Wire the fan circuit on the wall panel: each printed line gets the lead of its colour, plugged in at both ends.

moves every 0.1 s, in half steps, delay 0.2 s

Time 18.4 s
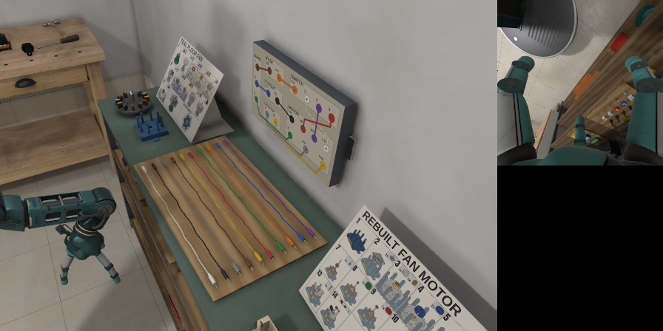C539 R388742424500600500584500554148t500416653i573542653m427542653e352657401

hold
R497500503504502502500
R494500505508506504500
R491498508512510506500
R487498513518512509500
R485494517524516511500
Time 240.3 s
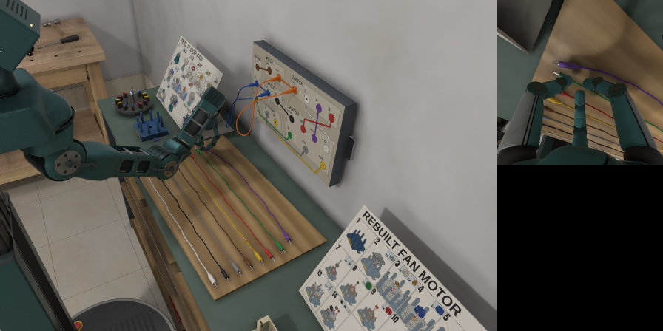C539 R460716541499600501558501418015t500480654i512507652m488507652e433689481

hold
R493500485504500502500
R488498469505502503500
R493498449509504505500
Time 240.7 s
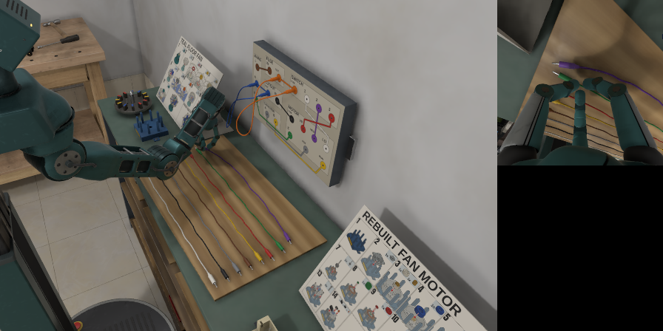C539 R460716541499600501558501418009t500490652i512507652m488507652e433689481

R501498438512506508500
R518500424514506511500
R537500419514506511500
R560504428517506512500
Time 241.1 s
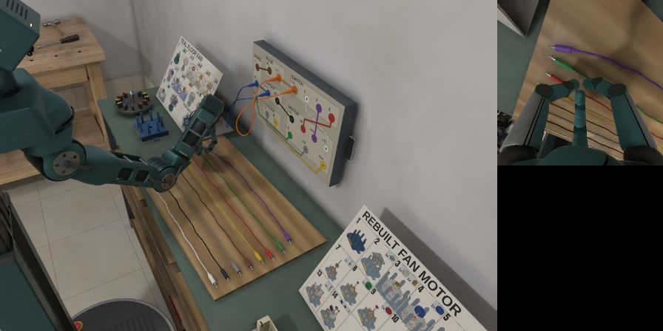C539 R459716532496600508555509417009t500490652i512507652m488507652e433697473

R572506446517508512500
R574506471514506511500
R567506494512504508500
R552506510509504505500
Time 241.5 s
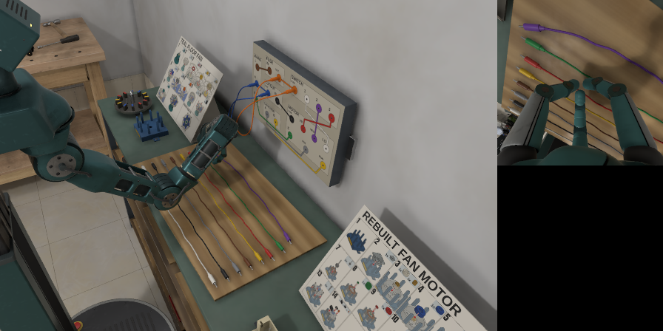C539 R469716518489597521550524417009t500490652i512507652m488507652e438701461

R533504512505504503500
R516502507
hold
hold
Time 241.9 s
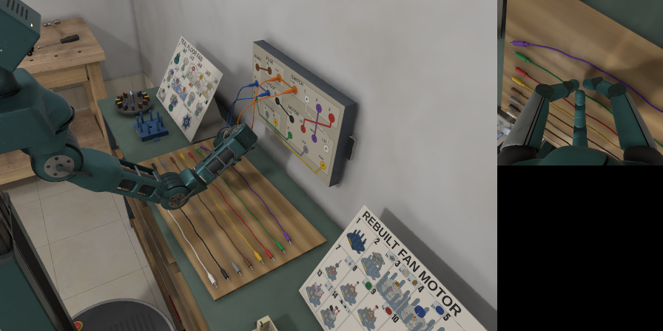C539 R480717518484595528546532417009t500490652i512507652m488507652e445696458

hold
Rt500498500i493496499m506496499
hold
hold
hold
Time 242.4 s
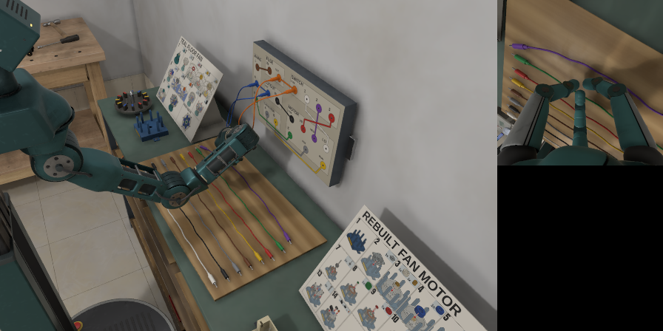C539 R481717518485595528546532417008t500489652i511506652m489506652e445696458

hold
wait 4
R507500502497498500500
R513500507493498495500
R519502511488496492500
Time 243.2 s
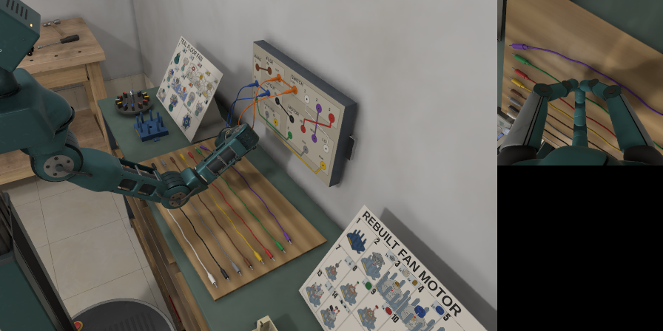C539 R481717518485595528546532417003t500488652i507504652m493504652e445696458

R523504512484494490500
R524506511484494490500
R522510511484494490500
R515512506487496490500
